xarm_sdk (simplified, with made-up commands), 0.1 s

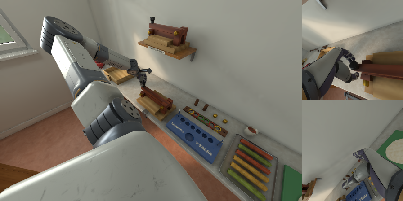R 520 -162 368, 26 96 -9, 92 -27 -27, 96, tips 15 -12 123, 21 106 124, 4 106 125, -13 107 122, -28 104 102. L 328 688 148, 4 -1 -100, -67 -74 -2, 44, tips 15 -17 124, 24 -76 125, 6 -77 125, -10 -40 66, -22 -39 59. Base. Head 63 46. Camera 86 72 633, 32 62 -72, 89 -45 0
right.set_servo_cartesian([520.2, -162.2, 368.0, -109.6, -73.6, 4.0])
right.set_gripper_position(850)
right.move_thumb(14.9, -12.0, 123.1)
right.move_index(21.1, 105.6, 124.2)
right.move_middle(3.9, 106.3, 125.3)
right.move_ring(-12.6, 106.7, 121.6)
right.move_little(-28.1, 104.4, 102.2)
left.set_servo_cartesian([328.0, 687.6, 148.1, -178.9, -2.2, -42.0])
left.set_gripper_position(390)
left.move_thumb(14.7, -17.5, 124.1)
left.move_index(24.0, -76.1, 125.1)
left.move_middle(6.4, -76.8, 125.1)
left.move_ring(-9.6, -40.0, 65.9)
left.move_little(-21.7, -39.0, 59.4)
base.move(0.0, 0.0, 0.0)
head.move(63.0, 46.1)

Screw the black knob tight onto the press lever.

right.set_servo_cartesian([521.0, -162.6, 367.8, -109.6, -73.6, 3.9])
left.set_servo_cartesian([328.9, 687.3, 148.1, -178.9, -2.2, -33.5])
left.move_thumb(14.4, -17.3, 124.0)
left.move_index(24.0, -76.5, 125.1)
left.move_middle(6.4, -77.0, 125.1)
left.move_ring(-9.6, -40.0, 65.5)
left.move_little(-21.3, -39.0, 58.9)
head.move(62.9, 46.0)
